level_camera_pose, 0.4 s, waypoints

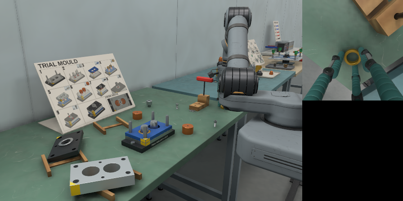R 370 393 1177, 0 100 1, -78 -1 62, 43. Base. Camera 411, 0 30 95, 100 1 0
R593598544500600501422499562043 B500500500

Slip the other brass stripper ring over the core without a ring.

R591594543500600500422500562037
